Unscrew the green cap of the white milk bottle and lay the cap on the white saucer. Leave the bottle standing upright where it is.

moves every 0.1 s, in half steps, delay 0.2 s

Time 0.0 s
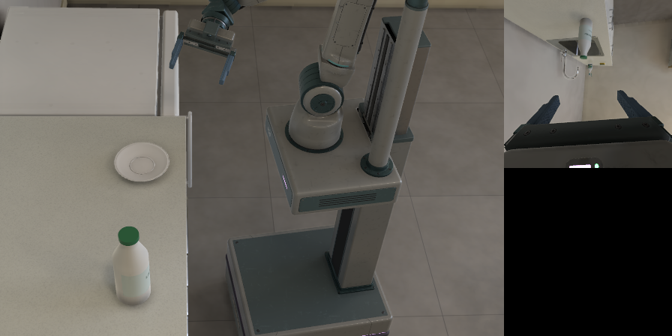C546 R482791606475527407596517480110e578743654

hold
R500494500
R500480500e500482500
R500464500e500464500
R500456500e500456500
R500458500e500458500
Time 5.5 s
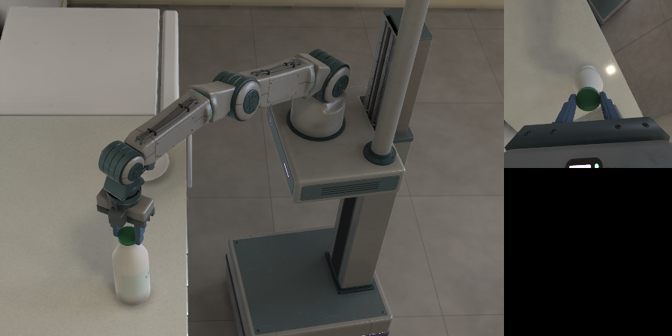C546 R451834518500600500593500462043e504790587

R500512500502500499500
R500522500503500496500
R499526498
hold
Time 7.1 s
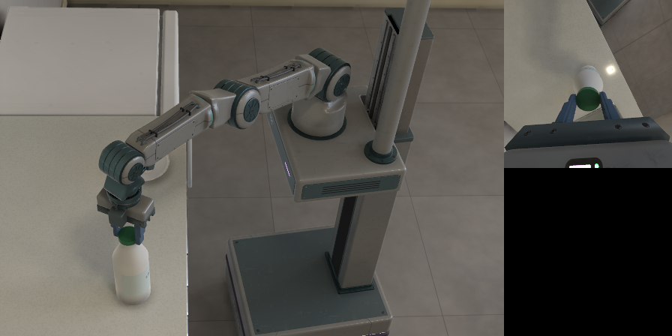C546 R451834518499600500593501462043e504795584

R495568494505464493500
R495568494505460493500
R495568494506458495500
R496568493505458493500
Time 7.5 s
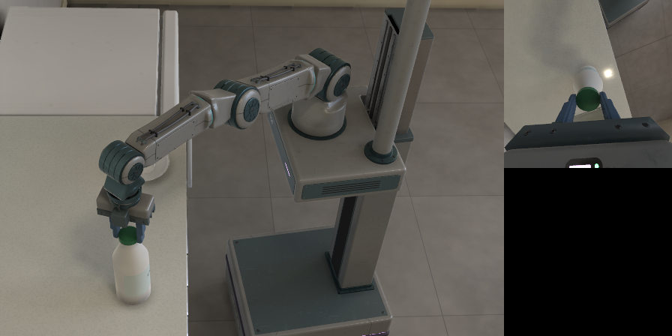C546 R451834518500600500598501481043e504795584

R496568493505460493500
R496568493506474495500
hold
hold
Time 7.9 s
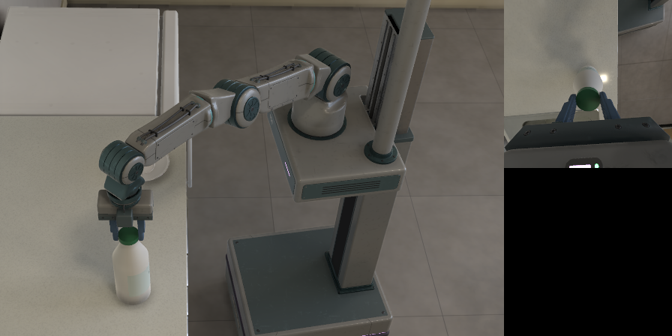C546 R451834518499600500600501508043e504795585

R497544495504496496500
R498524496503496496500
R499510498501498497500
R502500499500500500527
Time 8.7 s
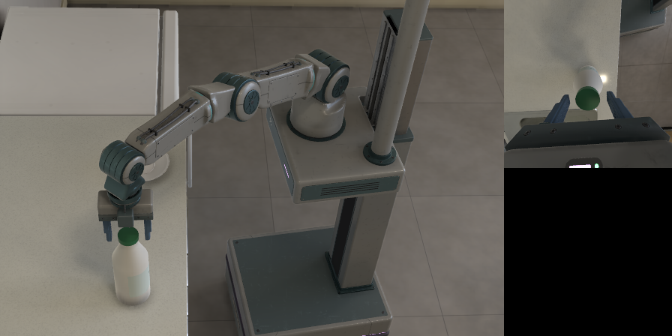C546 R451834518499600500599501510070e504790587

R501500502500492500500
R499502503500480500500
R498500501500460500500
R500502500499442498500
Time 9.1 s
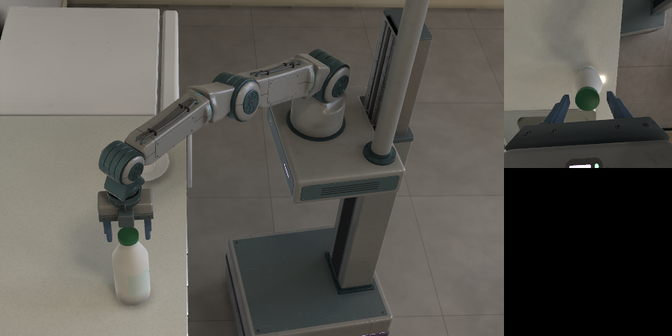C546 R451834518499600500599501515070e504790587

R502502499499432498500
R501500502500430500500
R501500502501430502500
R501500502504430504500
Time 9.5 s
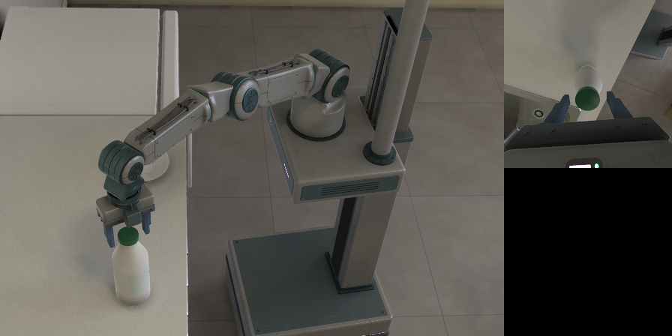C546 R451834518500600500583500555070e504790587

R499500503510430515500
R499500503510430524500e517436525
R502498504506430530500
R500500504502430530500
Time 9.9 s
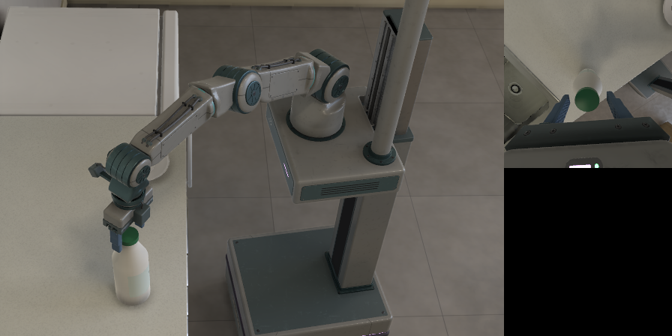C546 R451834518491599503544501590070e505786588

R500502504496430531500
R504504503488432530500
R506504504481434530500
R507504505476434528500e506440582
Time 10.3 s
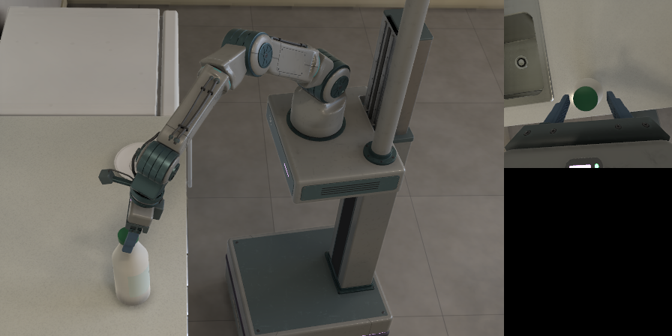C546 R451834519468594492492506600070e510768598

R509506504468436525500e494454586
R509508504463440521500e483470582
R511506504465452515500e472488573
R508504503470464511500
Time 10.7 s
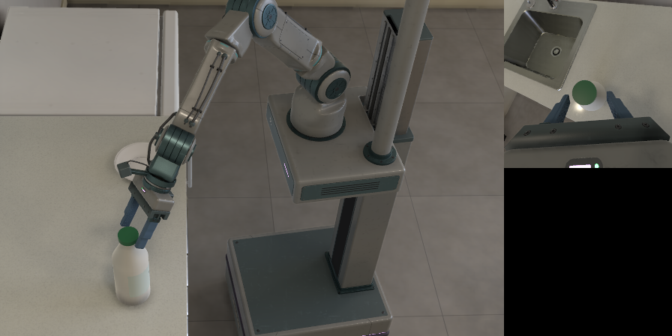C546 R453835520461581457445517582070e512754615

R505504502480478505500
R503502501490488503500
hold
hold
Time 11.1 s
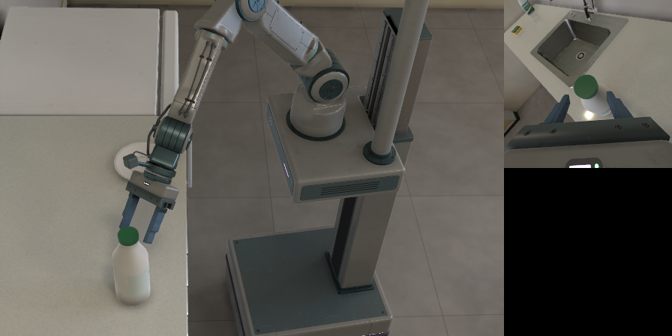C546 R454836521469569435426525562070e506753628

R498500501
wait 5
R499502503
hold
R500500500
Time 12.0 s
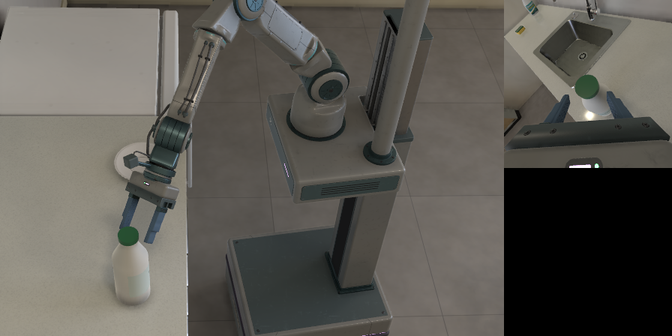C546 R454836520469568434425526561070e505754629

hold
R500500500498500501484
hold
R501500502499502498489
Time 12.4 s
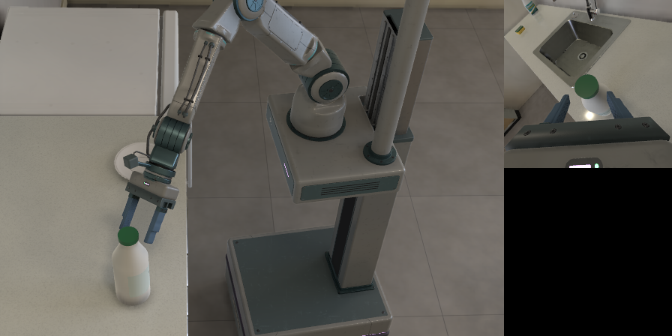C546 R454836520469568434425526561067e505754629

hold
R500500500500500500500
hold
R501500502500500500495
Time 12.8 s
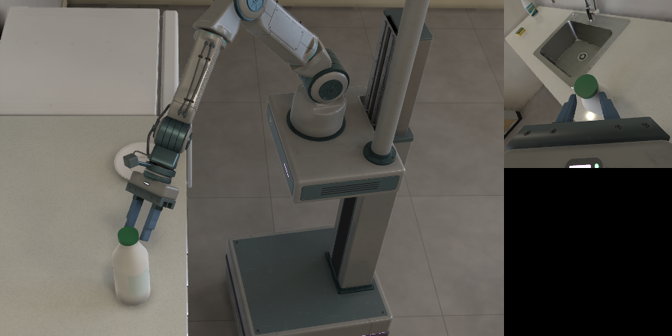C546 R454836521469568434426526562043e505754629

hold
R504500504500500500496
R505500506
R505500506500500500495
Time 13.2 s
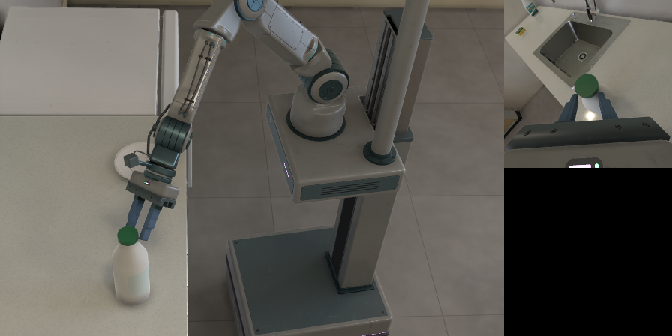C546 R454836521469568433426526562034e505754629

R504500507
R503500505
R502500504
hold
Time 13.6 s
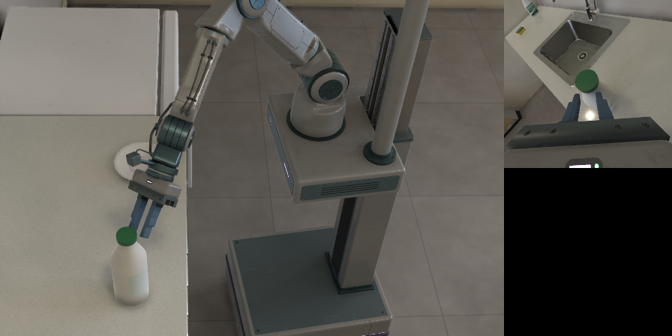C546 R455836522469568433426526562029e506753630

hold
R500500500500500500537
hold
hold
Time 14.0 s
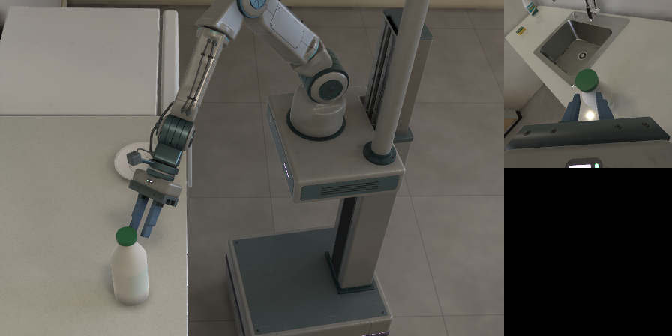C546 R456836522469568433426526562030e507752630

hold
hold
R499498498502502499500
R496498497506506499500
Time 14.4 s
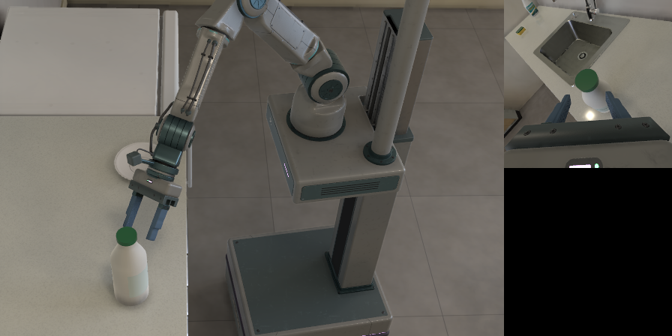C546 R456836522469568433426526562066e507752630

R489496492517514498500
R485494488526520498500
R480492483532526497500
R477490485535528498496
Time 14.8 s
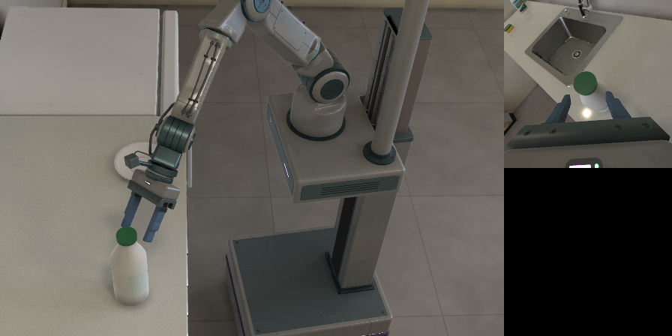C546 R454836521465574442431522569066e509752627

R479490486530526498500
R483492488524522499500
R490496494517514498500
R496498497509506500500
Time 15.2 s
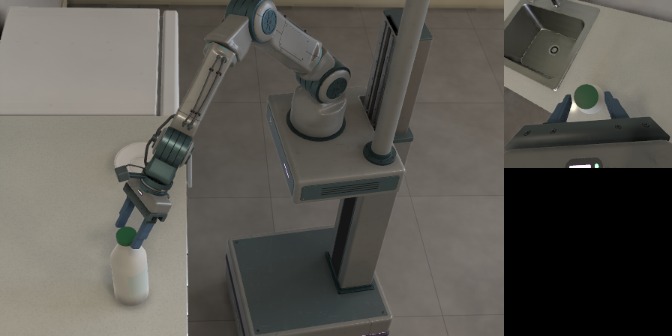C546 R450834518458585468446505584062e512756613

R498498501503502501500
hold
hold
hold
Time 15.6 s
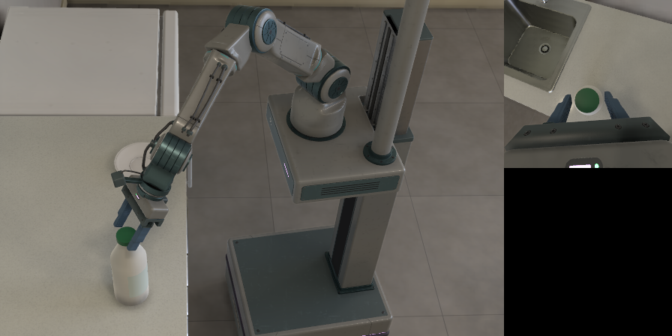C546 R449833517457587475450500587062e512759608

R501498497500500500493
R503496496500500500488
R501498497
hold
hold
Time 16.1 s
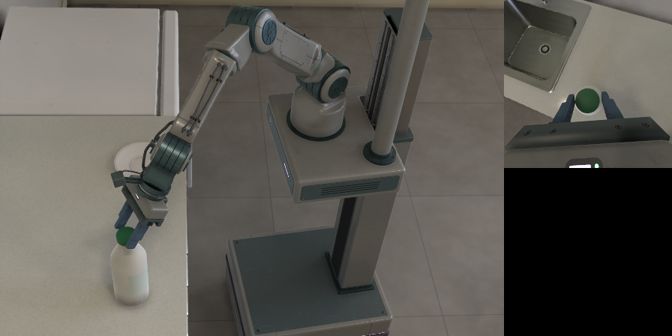C546 R449833517457587475450500587050e512759608

R500500500500500500460
R500500500500500500460
R500500500500500500490
R500500500500500500490
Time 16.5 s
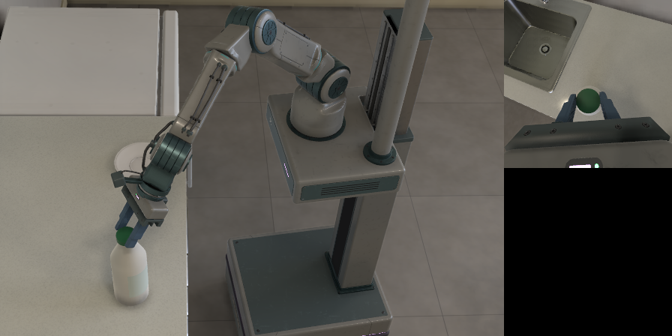C546 R449833517457587475450500587043e512759607

R500502500500500500490
R500514500502500499500
R500524500504500498500
R498528501
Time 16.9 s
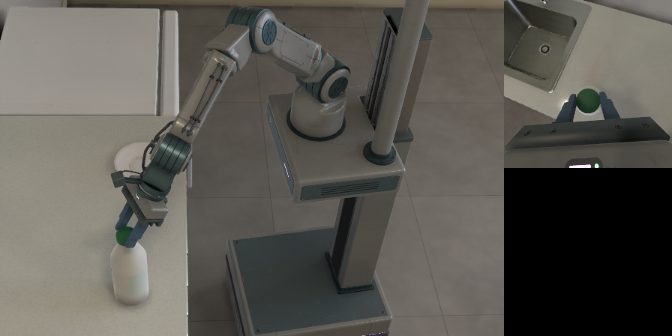C546 R449833517457587475450500587043e512759607

hold
hold
R498542501504500496500
R497552499506500495500
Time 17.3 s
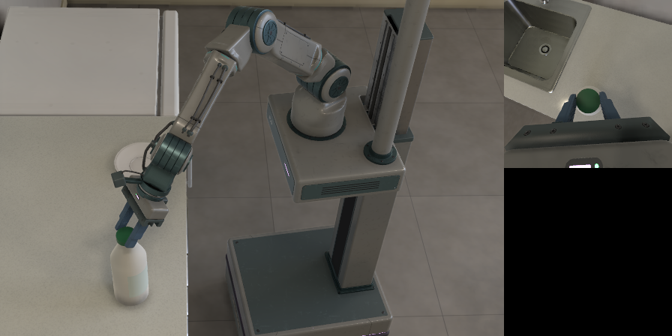C546 R449833517457587475450500587043e512760607

R497556499
hold
hold
R496558500
R496562502
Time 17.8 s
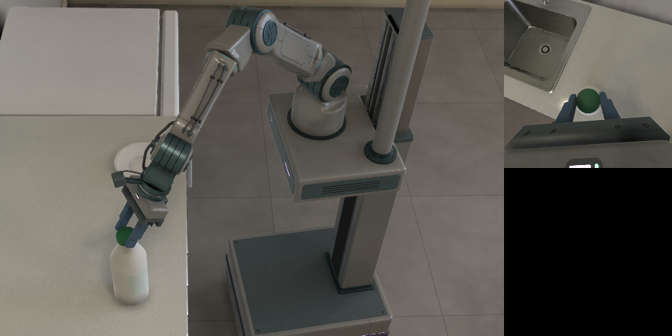C546 R449833517456586475450500587043e512760606

R496562502508494494500
R496562500508486494500
R496562500507478492500
R496562500507470492500
R497560499506464495500
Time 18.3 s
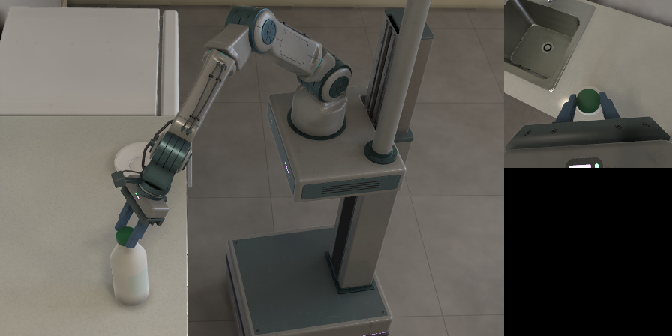C546 R449833517458586472445500583043e511760607

R497558499505460493500e451526527
R498554501505454493500e444532531
R496550500506452495500e444536531
R497548499506456495500
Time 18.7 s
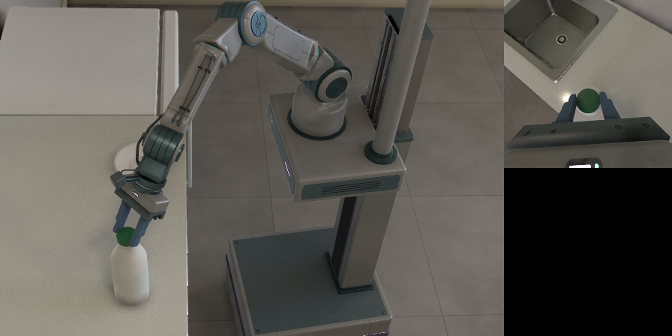C546 R449833516467586462425500566043e506760613

R497544499504464496500
R497544499504480496500
R497544499506492495500
hold
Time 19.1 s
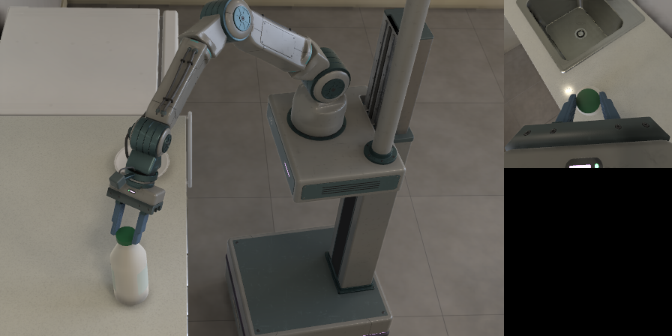C546 R449833516478586455409500542043e498764621

hold
R499530498503498496500
R501516497
R502510499501498497500
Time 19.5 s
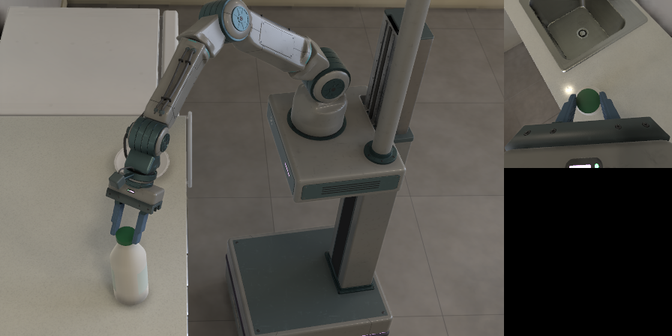C546 R449833516479587455409500541043e497765621

R502504499500500500500
R501502502502508499500
R501502502501518497500
R502502504500534500500
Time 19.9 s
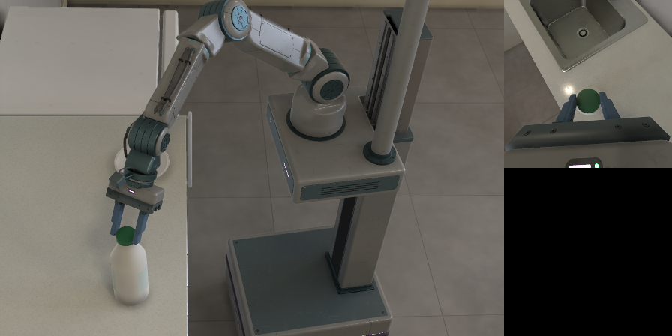C546 R449833516479587455409499542043e497764622

R503502505500548500500
R503500505502556499500
R501500506502560499500
R501500506500562500500
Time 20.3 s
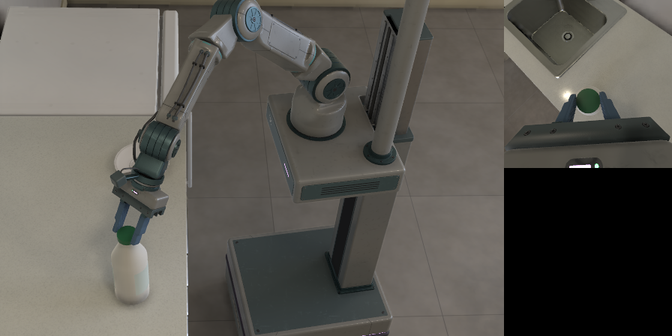C546 R450833517467587462424500565043e504760617

R502500508500560500500
R504498507500556500500
R503498505500552500500
R502498504500538500500
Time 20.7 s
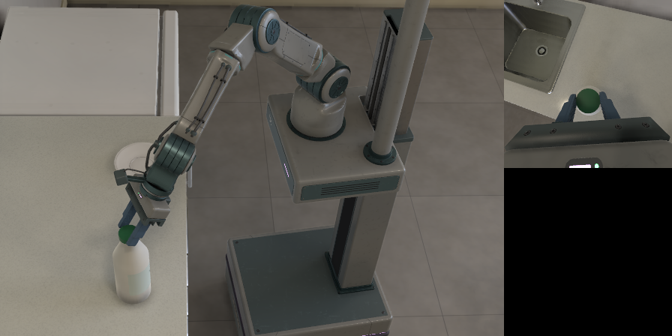C546 R450833518454587480460500592043e514758607

R502498504501520502500
R500498504500508500500
R501498502500502500523
R500498500
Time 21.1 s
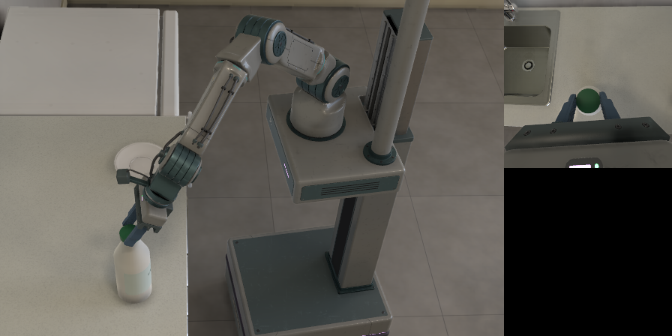C546 R450833519451587491482500598043e517760601

hold
hold
hold
R503502501496500502500e499496507
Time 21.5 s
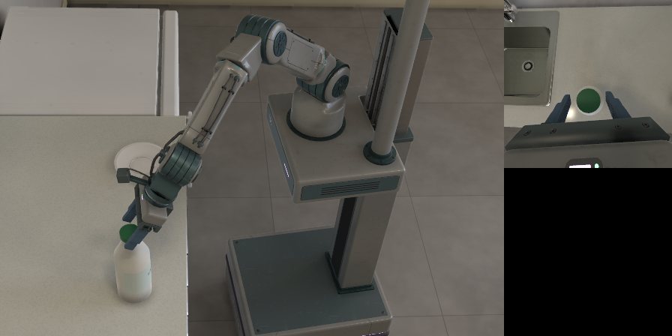C546 R450833519451587491483500598066e517760600

R506504499490502507500e506486512
R512508501479504517500
R518512500471504522500
R521510503469502522500
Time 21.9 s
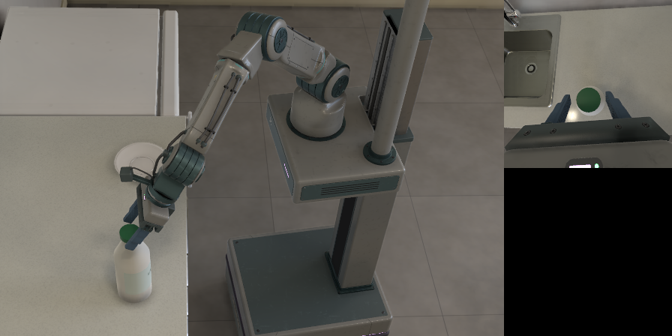C546 R451833519447584487484505599066e518759602

R519508502472502521500
R513506500479502513500
R509504500489502505500
hold
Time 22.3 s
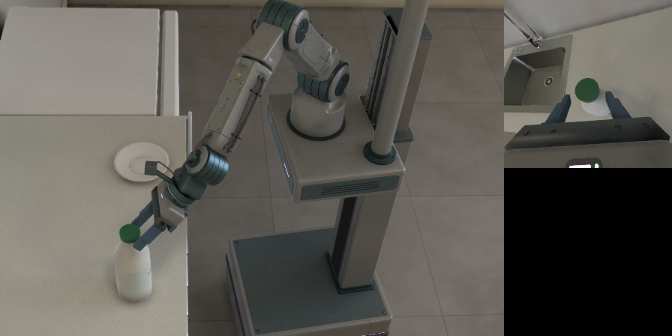C546 R455836519435571472483523596066e529752603

R500500500498500501500
R500500500
hold
R498500501500500500486
